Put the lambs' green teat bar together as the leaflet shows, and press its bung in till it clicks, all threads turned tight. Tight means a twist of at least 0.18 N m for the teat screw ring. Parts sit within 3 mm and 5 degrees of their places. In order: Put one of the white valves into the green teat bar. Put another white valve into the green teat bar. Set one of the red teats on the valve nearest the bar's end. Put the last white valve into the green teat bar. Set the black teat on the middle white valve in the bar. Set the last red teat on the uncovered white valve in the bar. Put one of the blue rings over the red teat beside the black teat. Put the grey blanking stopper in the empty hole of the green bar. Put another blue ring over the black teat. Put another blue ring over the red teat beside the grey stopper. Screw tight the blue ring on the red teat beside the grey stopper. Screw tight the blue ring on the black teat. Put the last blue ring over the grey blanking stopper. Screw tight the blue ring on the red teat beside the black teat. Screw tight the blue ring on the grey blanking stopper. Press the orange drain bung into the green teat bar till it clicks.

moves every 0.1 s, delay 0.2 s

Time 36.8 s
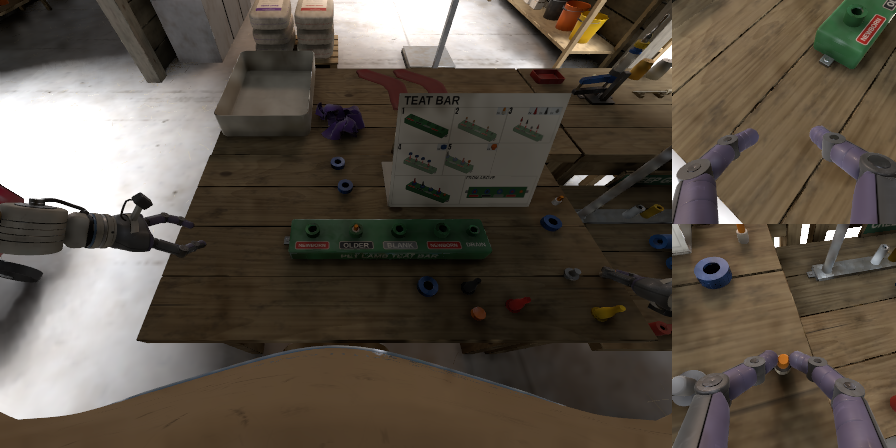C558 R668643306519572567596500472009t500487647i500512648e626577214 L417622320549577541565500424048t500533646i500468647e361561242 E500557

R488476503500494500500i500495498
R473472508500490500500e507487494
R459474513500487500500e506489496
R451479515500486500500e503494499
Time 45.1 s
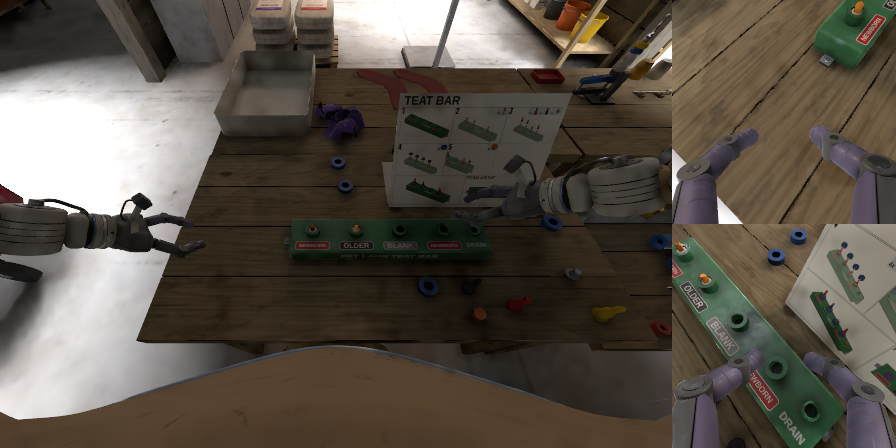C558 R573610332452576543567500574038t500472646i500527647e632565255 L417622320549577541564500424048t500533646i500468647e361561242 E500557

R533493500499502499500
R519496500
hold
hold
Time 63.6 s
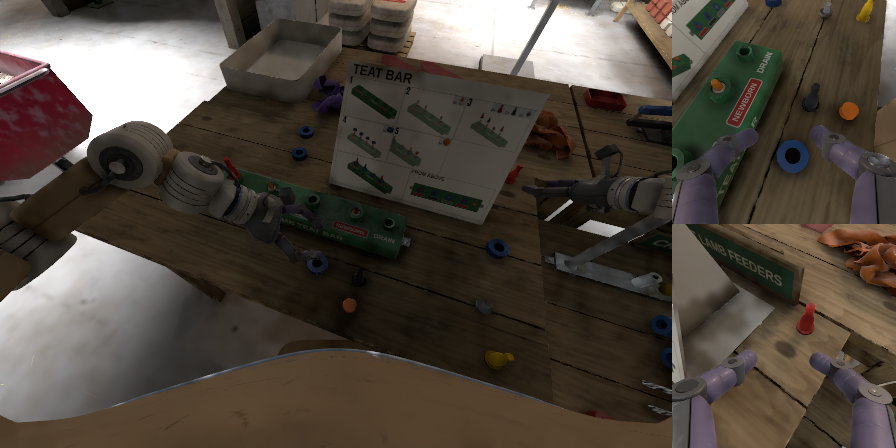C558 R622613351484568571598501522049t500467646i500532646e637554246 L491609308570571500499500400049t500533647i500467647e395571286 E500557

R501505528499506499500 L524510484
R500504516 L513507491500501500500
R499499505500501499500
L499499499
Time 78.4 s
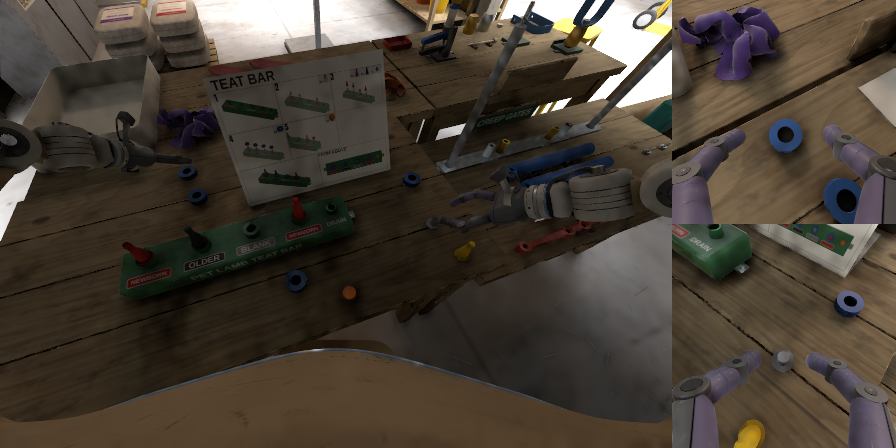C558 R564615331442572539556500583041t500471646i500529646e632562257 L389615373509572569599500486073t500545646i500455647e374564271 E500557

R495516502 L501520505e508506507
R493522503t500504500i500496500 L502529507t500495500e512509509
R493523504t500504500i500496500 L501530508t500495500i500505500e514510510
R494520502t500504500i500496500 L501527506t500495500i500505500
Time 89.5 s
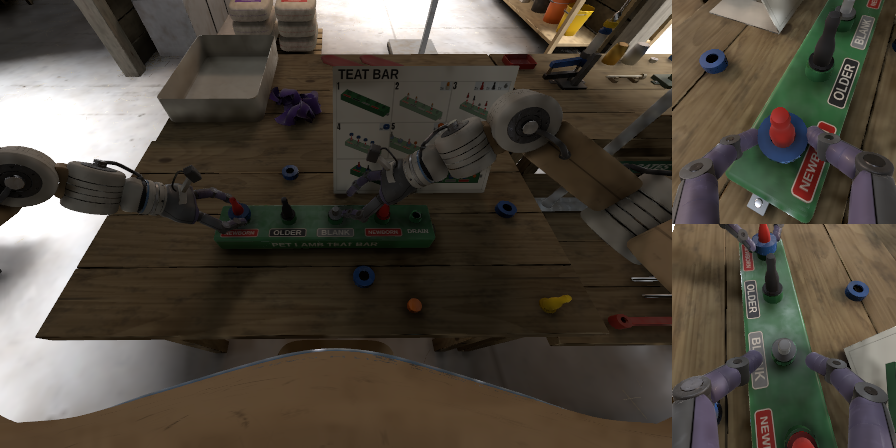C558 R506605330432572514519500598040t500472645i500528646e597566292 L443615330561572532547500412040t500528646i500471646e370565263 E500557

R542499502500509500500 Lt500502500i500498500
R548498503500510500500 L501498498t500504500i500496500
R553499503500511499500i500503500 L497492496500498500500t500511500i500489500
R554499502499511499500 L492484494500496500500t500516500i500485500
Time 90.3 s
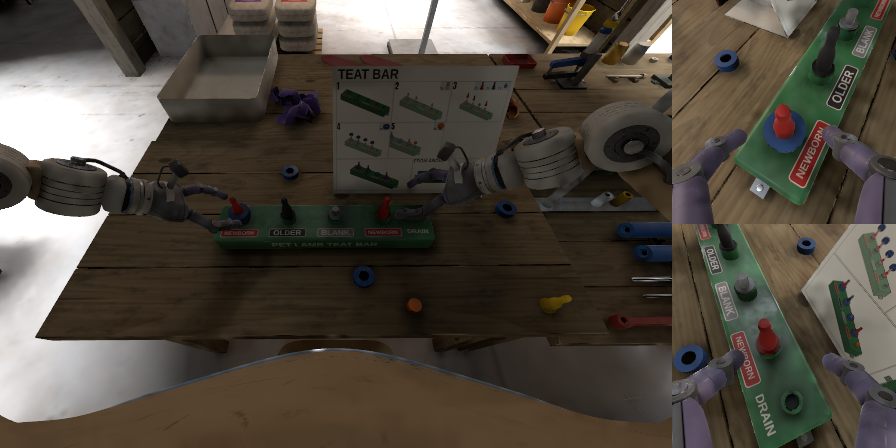C558 R540605333439573530544500590073t500455645i500545646e619564277 L439609329558572538555500416072t500545646i500456647e367562260 E500557

R553502504499512499500 L525505522500490500500
R553502504499511499500 L528510527500490500500
R553502503500510499500 L526511530500491500500
R554503503500511499500 L524510534500491500500
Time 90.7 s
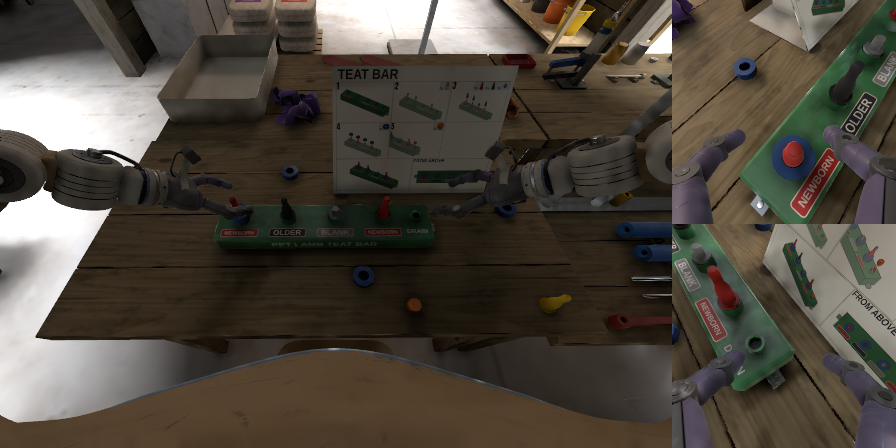C558 R562606335445574539559500581073t500455645i500545646e629560265 L445607336552572546567500425074t500546646i500455647e370564265 E500557

R554504503500511499500e513484478 L521507537501491500500
R552505503499511499500e510485482 L517504538501491501500
R551505503499511499500 L513501540501491501500
R552506503500512499500 L512500542501491500500
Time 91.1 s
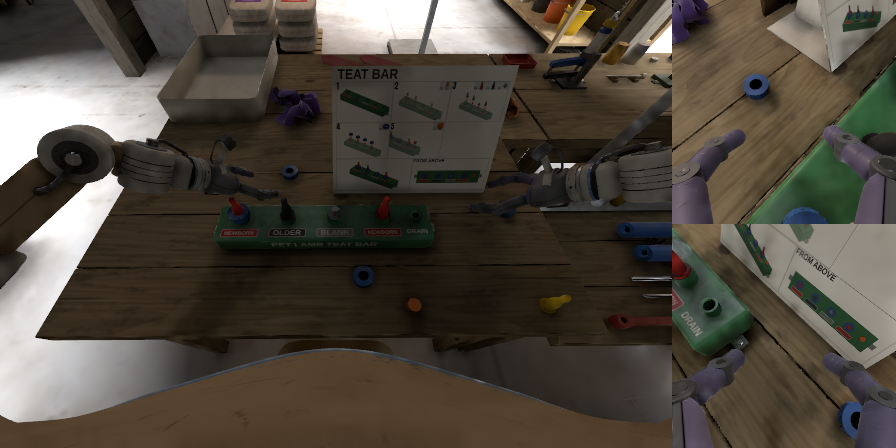C558 R584608337453575546570500572073t500455645i500545646e636554254 L454612351546572552575500434074t500546646i500455647e382571276 E500557

R552506504500513499500 L511501541501491500500e534503522
R548507505499512499500 L510502537501491500500e536507518
R534509507499509499500 L508505528e531508511
R521511507500506499500 L506507519
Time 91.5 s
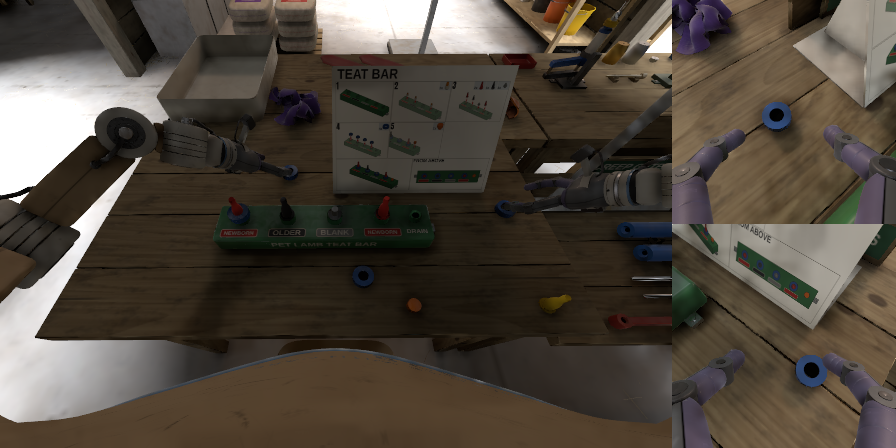C558 R605611339462576553581500559073t500455645i500545646e639549248 L459612368539572557583500444074t500546646i500455647e394571286 E500557

R509508505 L502505509
hold
hold
hold
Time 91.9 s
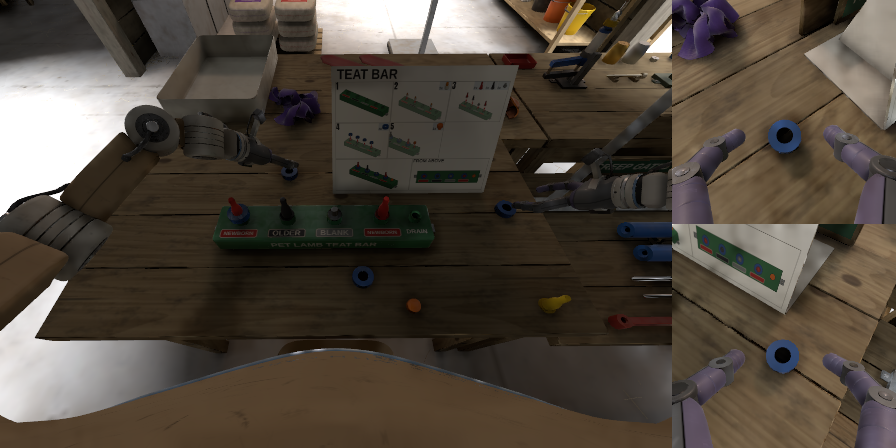C558 R614615342466576555585500553073t500455645i500545646e638550249 L462615375537572559584500446074t500546646i500455647e403573289 E500557

hold
hold
R498498499 L499499499
R497497499 L498499499
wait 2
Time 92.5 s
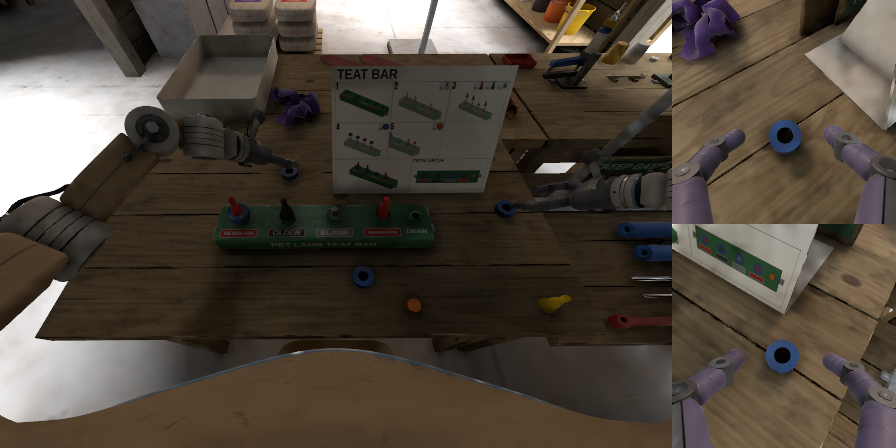C558 R614615342466577555585500553073t500455645i500545646e638550249 L462615375537572559584500447074t500546646i500455647e403574289 E500557

hold
R497509501t500506500i500495500 L500509501t500495500i500505500
R496520504 L502521504
R494529507i500495500 L504530506t500495500i500505500
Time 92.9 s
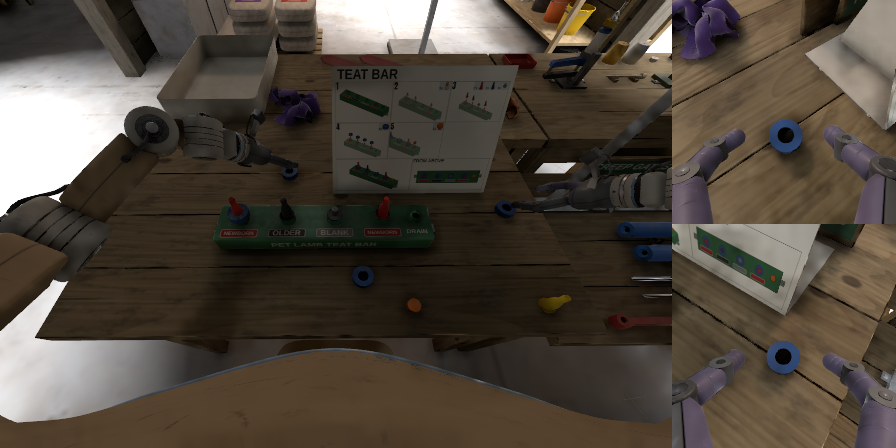C558 R613615342466576555585500553073t500455645i500545646e638550249 L461615375537572559584500447074t500546646i500455647e403574289 E500557

R494531507t500505500i500495500 L504531506t500495500i500505500
R495527505i500495500 L502526505t500495500i500505500
R497519502t500505500i500495500 L502520502t500495500i500505500
R498509500t500504500i500495500 L500509500t500495500i500505500
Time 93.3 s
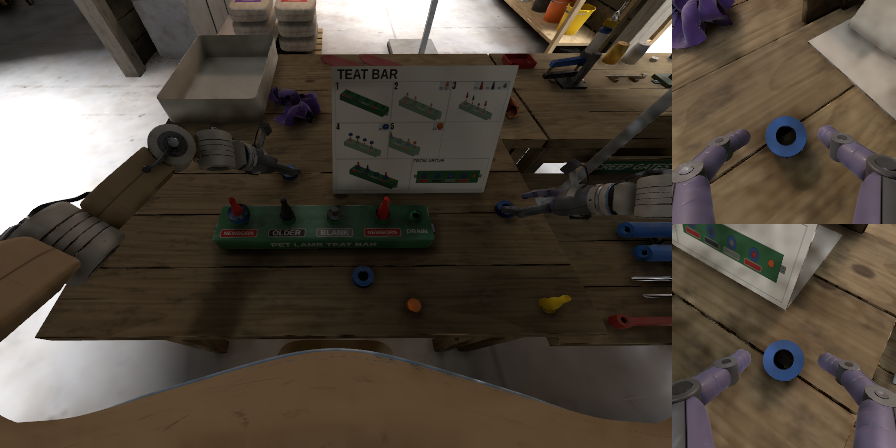C558 R611626344466577554585500553061t500461645i500539646e635557252 L463626377537572559584500446062t500540646i500461647e407576288 E500557

Rt500504500i500495500 Lt500495500i500505500
Rt500504500i500495500 L499498499t500495500i500505500
Rt500504500i500495500 Lt500495500i500505500
Rt500504500i500495500 Lt500495500i500505500
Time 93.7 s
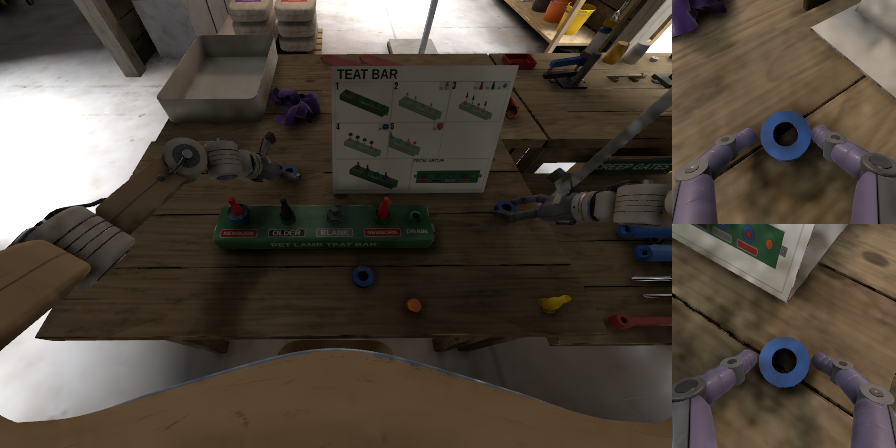C558 R611631345466576555585500553050t500467646i500534647e634560254 L463631378537572559584500446050t500533646i500467647e409578288 E500557

R499497499t500504500i500495500 L499497499t500495500i500505500
R499490499t500502500i500496499 L499490499t500497499i500505499
R499482499t500505499i500490498 L499483499500499500500t500494498i500511497
R499478499t500509498i500485496 L499479498t500490497i500516495
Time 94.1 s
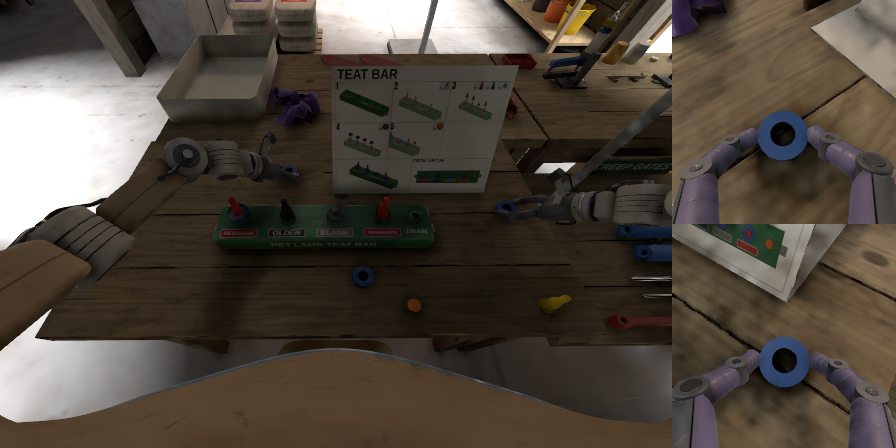C558 R611631345466576555585500553043t500470646i500530647e634560254 L463631378537572559584500446042t500529646i500470647e409578288 E500557

R499479499 L499480498i500515496
R499487499t500511497i500485496 L499488499t500489497i500515496
hold
hold
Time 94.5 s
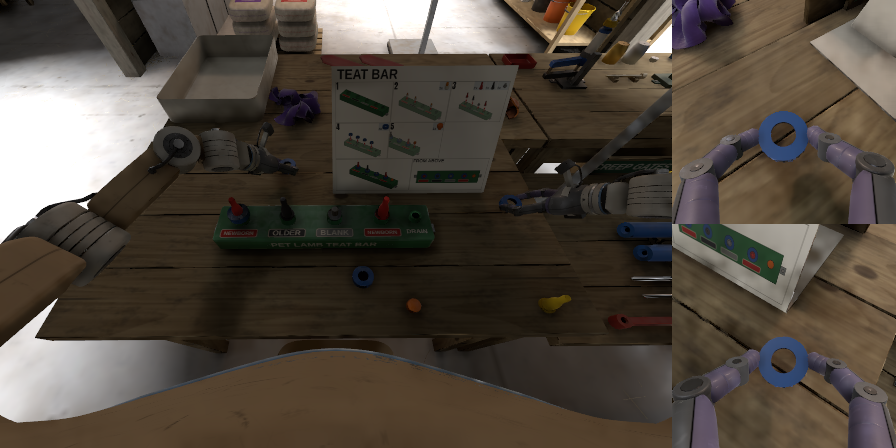C558 R611624346466577555585500553041t500470646i500528646e635557253 L463624378536572559585501447040t500528646i500471646e408576289 E500557

hold
R499497498 L499498498
R499495498 L499495498
R499490499e498495502 L499490499e506495500
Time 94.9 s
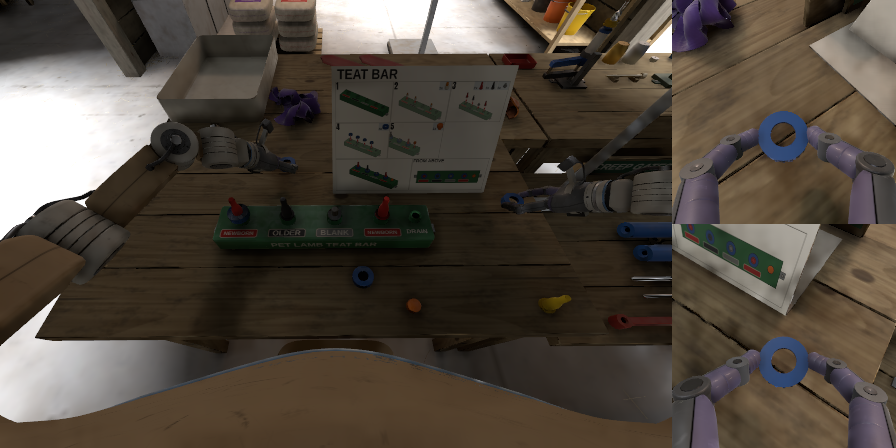C558 R611623346466576555585500553040t500471646i500528646e635557253 L463623378536572559585500447040t500528646i500471646e408576289 E500557

R499484499e497491503 L499483499e509491498
R499478499e496486502 L500478499e510486497
R499475498e497485502 L499476498e509484498
R499470499e498482502 L499471499e509482499
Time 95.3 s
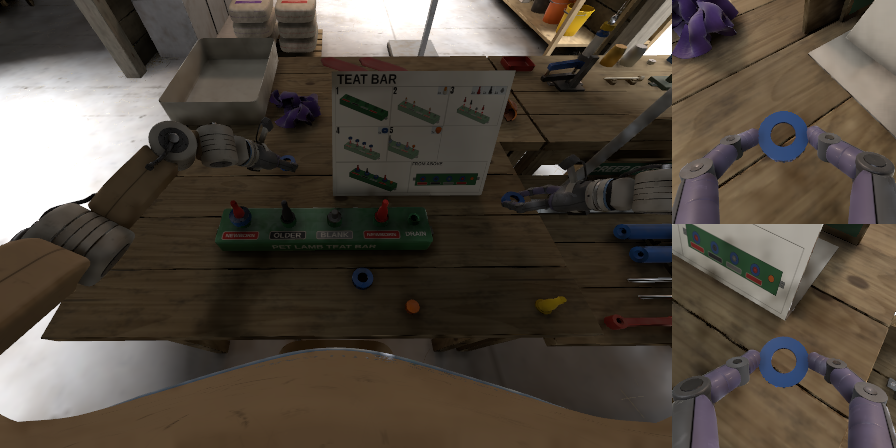C558 R611623346466576555585500553040t500471646i500528646e635558253 L463623379536572559585500447040t500528646i500471646e409578289 E500557

R499473499e497483503 L499475498e508482499
R499475499e497483503 L499475499e507481499
R499476499e497482503 L500476499e507480499
R499476498e498482502 L499476498e507480499
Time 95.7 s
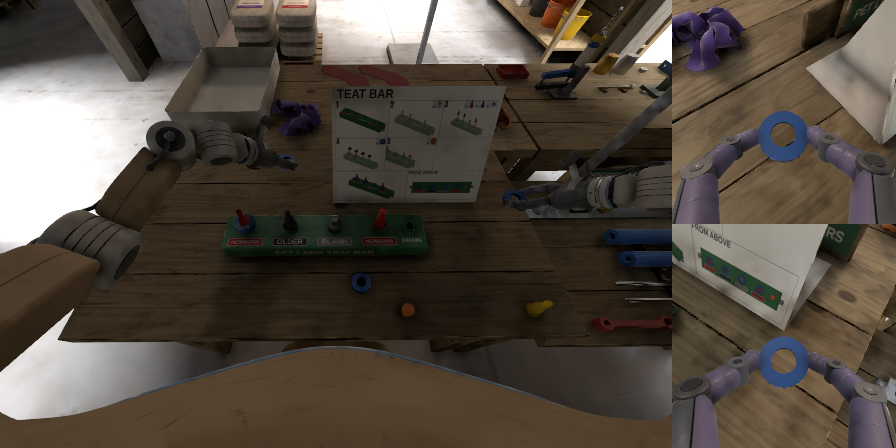C558 R611621346466576555585500553040t500471646i500528646e634560253 L463622379537572559585500447040t500528646i500471646e412581288 E500557

R499477498e497482502 L499477498e506480499
R498477498e497482503 L499478498e506480500
R499476499e497481503 L499477499e506479500
R499475499e497481503 L499475499e506478500
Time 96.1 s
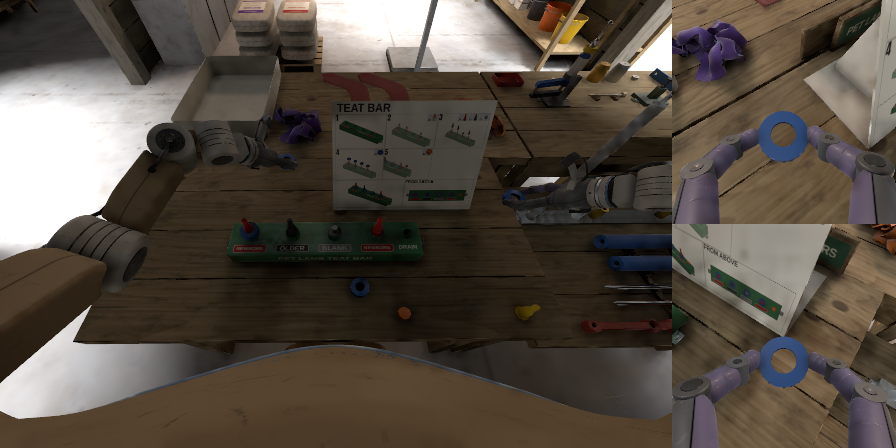C558 R611622347466576555585500553040t500471646i500528646e634561254 L463621379537572559585500447040t500528646i500471646e414582287 E500557

R499476498e497481503 L499476499e506478500
R499475498e497481503 L499475498e506479500
R499474499e498481503 L499475498e507479500
R499476499e497482503 L499477499e506480500
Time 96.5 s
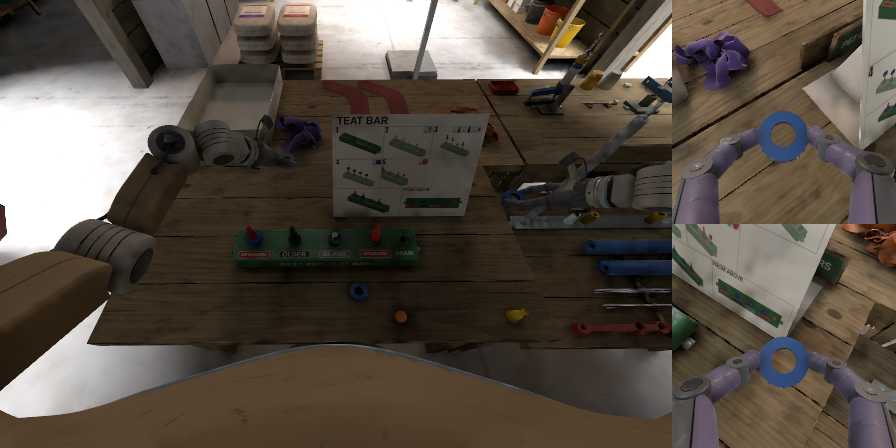C558 R611622347466576555585500553040t500471646i500528646e633562254 L463622380537572559585500447040t500528646i500471646e415584287 E500557

R499478499e497483503 L499479499e507480500
R498478498e497483503 L499477498e507481499
R498477498e497483503 L499476498e508480499
R499480498e496485503 L499481498e508481498
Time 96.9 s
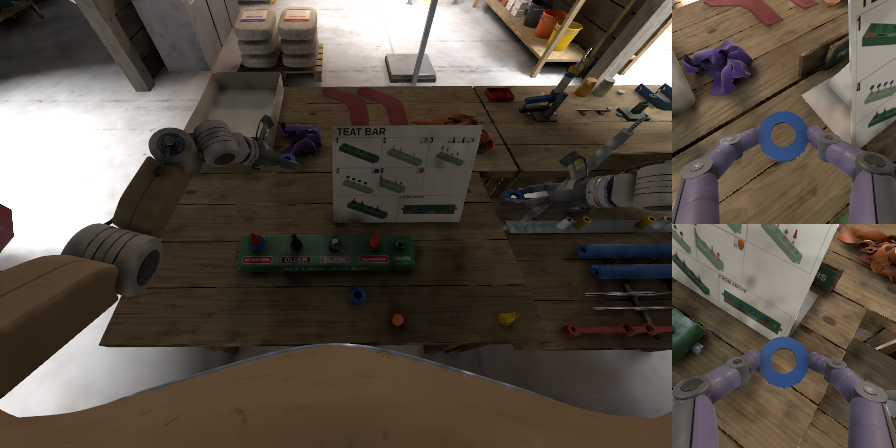C558 R611622347466576555585500553040t500471646i500528646e633563254 L463622380537572559585500447040t500528646i500471646e418585286 E500557

R499486498e495489503 L499487499e509485498
Re496496503 Le508493499
L499497498
R499497499
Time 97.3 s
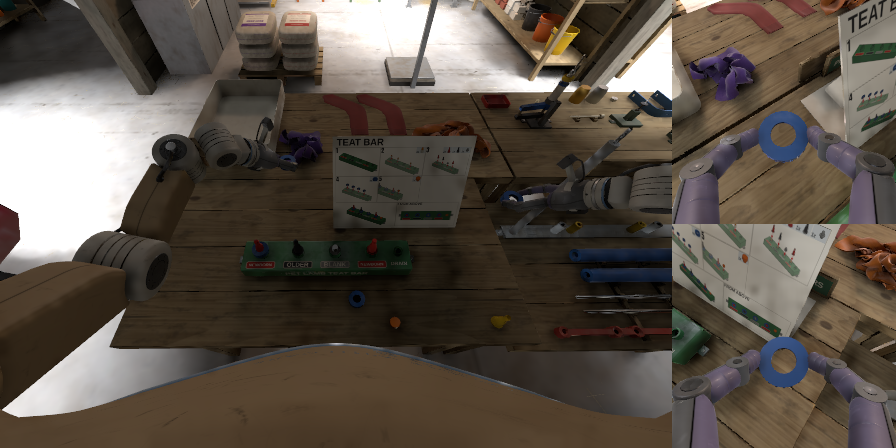C558 R611623347466576555585500553040t500471646i500528646e632565254 L463624380537572559585500447040t500528646i500471646e420587285 E500557

R499496499
hold
R498498498
R489500496 L499500493
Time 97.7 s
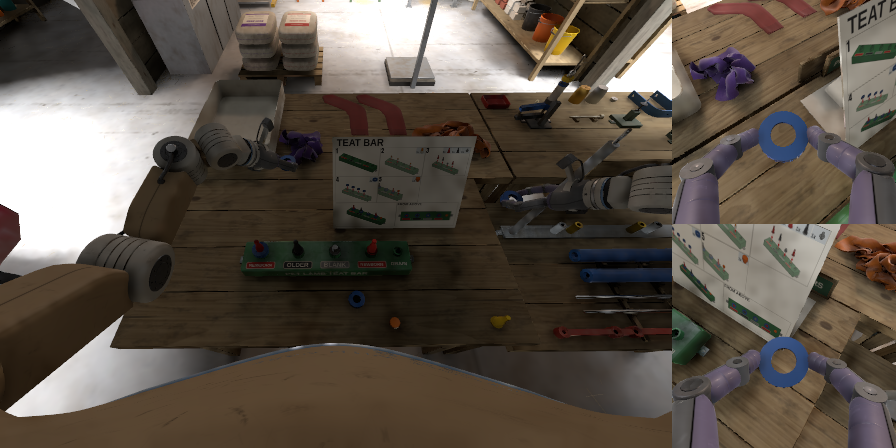C558 R611623347466576555585500553040t500471646i500528646e631565254 L463623380536572559585500447040t500528646i500471646e421587284 E500557

R476504493 L500503487
R462507490 L500506479
R453509489500499500500 L500508474500501500500
R447510488 L501510470
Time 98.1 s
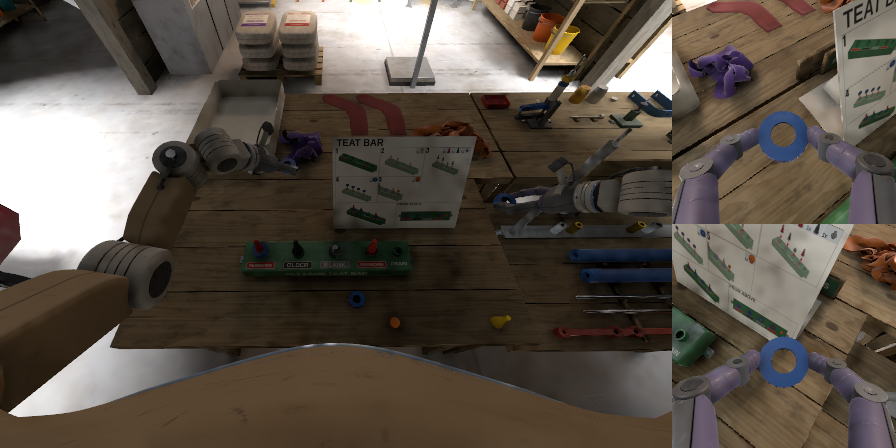C558 R605625346466577555585500553040t500471646i500528646e631566253 L464625377536572559585500447040t500528646i500471646e421588282 E500557

R447511488 L502512468
R447512488 L502512467500501499500
R447511488500499501500 L502512467
R446511488 L502512466500501500500
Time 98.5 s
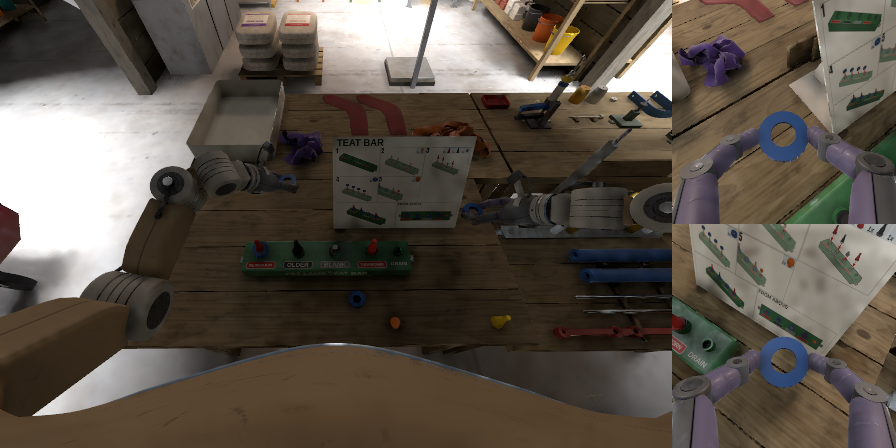C558 R585630342466577554585500553040t500471646i500528646e628573252 L465629365537572559584501446040t500528646i500471646e420596273 E500557

R447511488501499500500 L502513466
R446512488 L502513466500501500500
R447511488500499500500 L502512467
R446511488 L502512466
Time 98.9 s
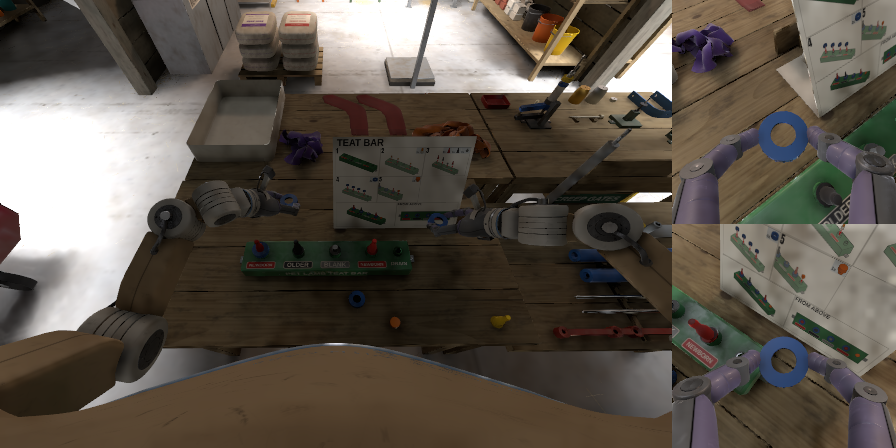C558 R563635337465576554584500554040t500471646i500528646e620583253 L466635352538572559584501446040t500528646i500471646e418602261 E500557

R447511489500499500500 L502513466500501500500
R449512489 L502512469
R451512491e470517503 L503512473
R459510495 L504511481
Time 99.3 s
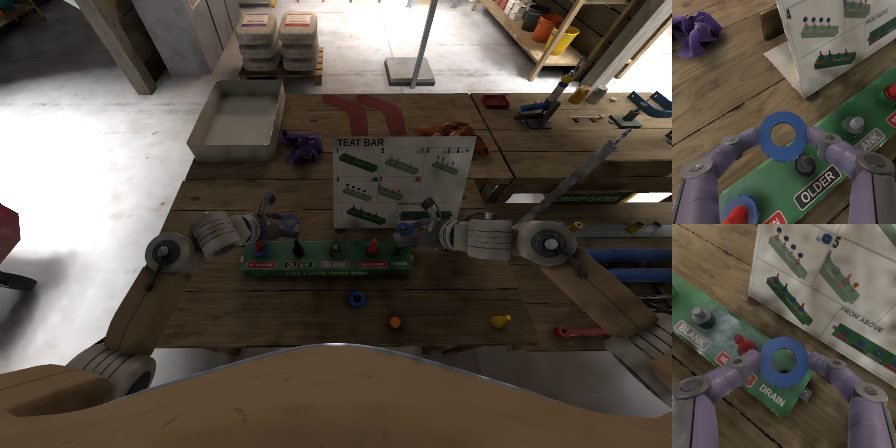C558 R542640333464577554583500555040t500471646i500528646e608593255 L467641338538572558583500445040t500528646i500471646e416606248 E500557

R470508501 L505509490500501500500
R483505503 L505505497
L503502499
R499499499
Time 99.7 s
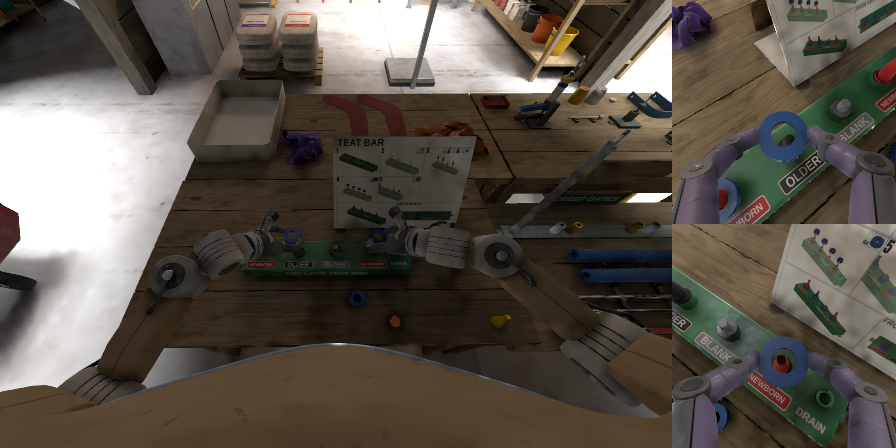C558 R526645332464577553583500555040t500471646i500528646e597599257 L469645332539572558583500444040t500528646i500471646e415607240 E500557

hold
hold
hold
hold
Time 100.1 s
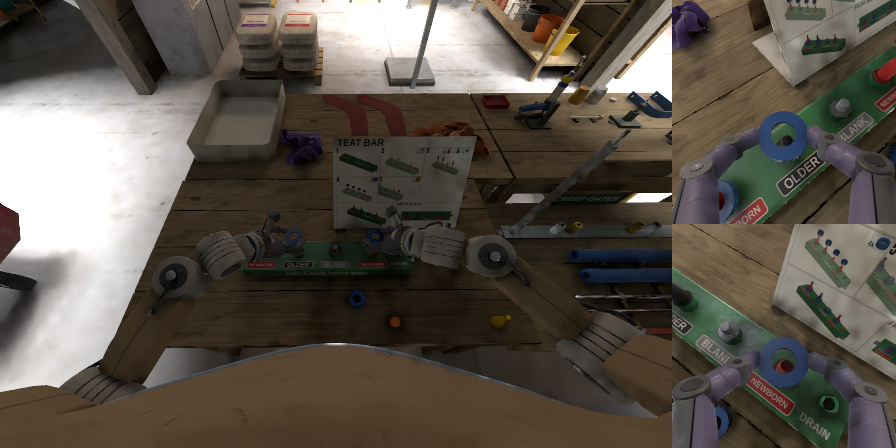C558 R526645332464576554583500555040t500471646i500528646e596599257 L469645332539572558583500444040t500528646i500471646e415607240 E500557

R501499499 L501498500
hold
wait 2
R500502499 L501503498
R501507500 L501508497
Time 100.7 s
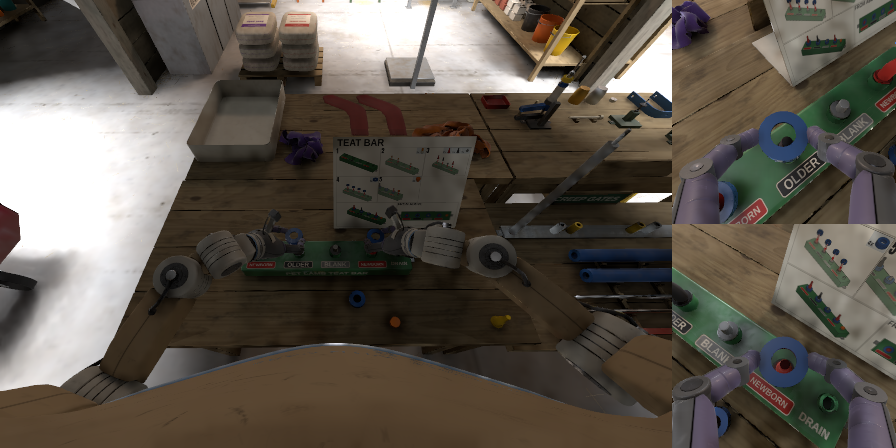C558 R526645332464576554583500555040t500471646i500528646e596599257 L470645332539572558583500444040t500528646i500471646e416607240 E500557

R501514500 L501514497
R500519499 L500519498e498500500
R499521499 L500521499e498500501
R500520499 L500520499
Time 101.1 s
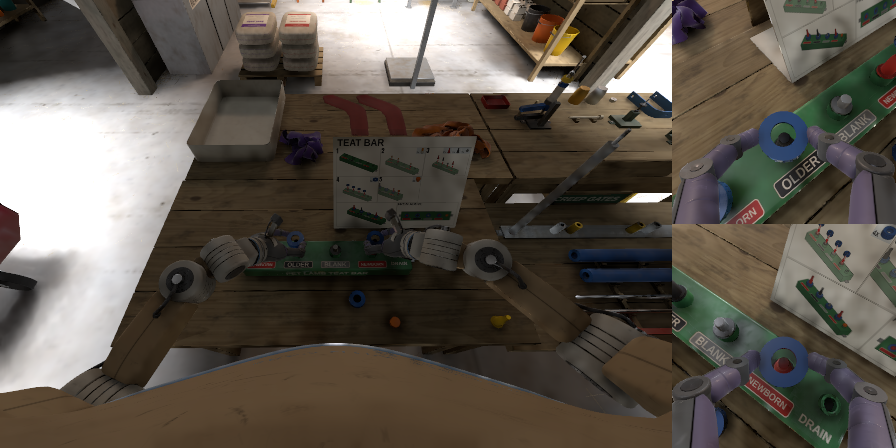C558 R526650333464577553583500555040t500471646i500528646e596599256 L470650332539572557583500444040t500528646i500471646e416607239 E500557

R500518499 L500518499
R500516499 L500516499
R500513499 L500512499
R500510498 L500510498
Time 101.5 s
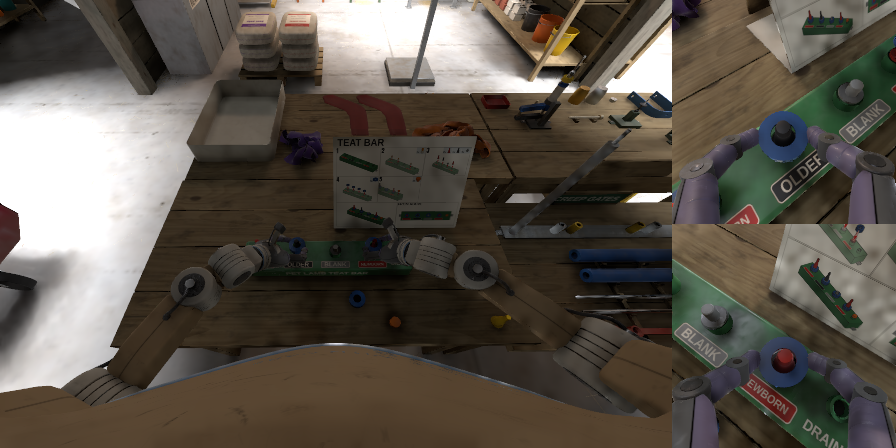C558 R526658333464576553583500556040t500471646i500528646e594600255 L470658332539572558583500444040t500528646i500471646e416607239 E500557

R500508498 L500509499
R500507499 L500507499
R500504499 L500504499
hold
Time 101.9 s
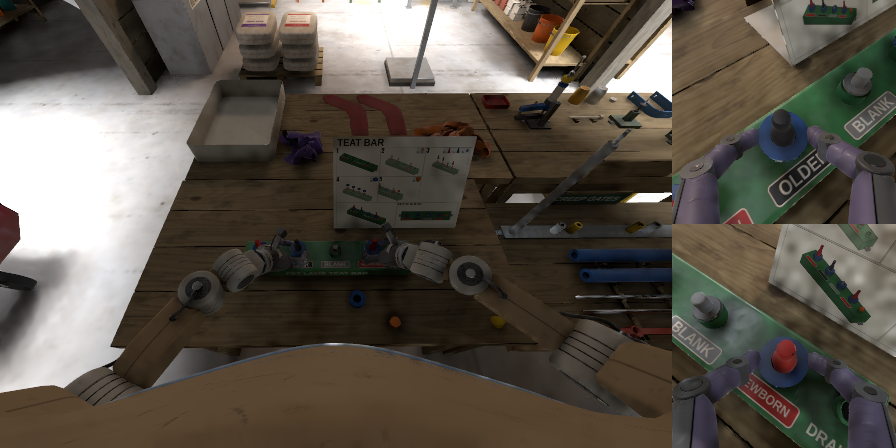C558 R526663333464576554583500555040t500471646i500528646e593601254 L470663332539572558583500444040t500528646i500471646e416607239 E500557

hold
L500500499
Rt500509498i500489498 Lt500492498i500511498
Rt500503499i500496499 L500500499499499500500t500497499i500504499
R500500499500502500500t500499500i500501500 L500500499499498500500t500501500i500499500
Rt500497500i500503500 L500500499500498500500t500503500i500497500
R500500499499501499500t500495500i500505500 L500500499499499500500t500505500i500495500
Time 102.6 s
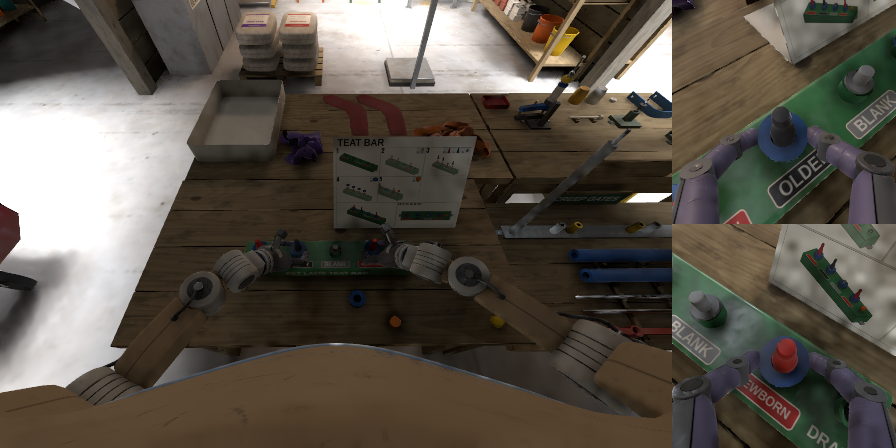C558 R526663333464576554583500555041t500471646i500529646e593601255 L470664332539572558583500444041t500528646i500470646e417607240 E500557

R500499499495499496500t500491500i500509500 L501499500494501503500t500510500i500491500
R499498500489497493500t500493500i500507500e489495523 L501497501488501508500t500508500i500494500
R498497502483493486500t500497500 L501497503480498512500t500504500
R498497504480488480500 L501497504472493514500
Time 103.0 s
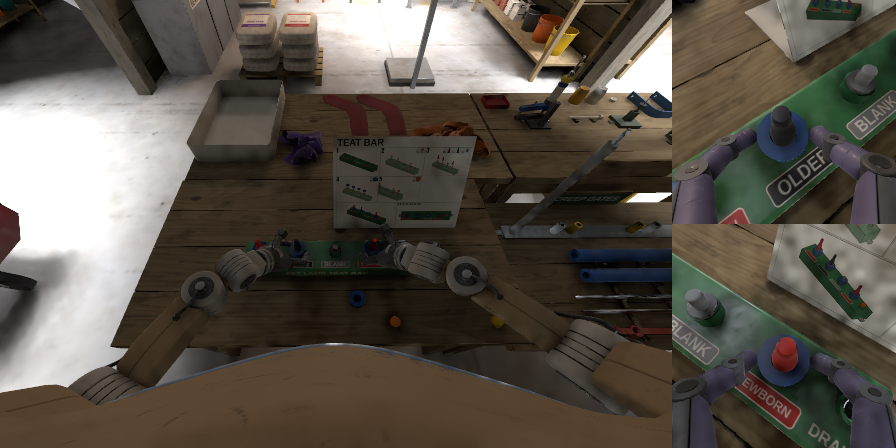C558 R526664333466578552584500554052t500465646i500534646e591601255 L470664332537574556584499445052t500534646i500465646e418607241 E500557

R498497504479479476500 L501496504468486514500
R497497502479471475500 L502496503468479513500
R496495500481461478500 L503496501472473512500
R496496499484455483500 L503496500478471510500
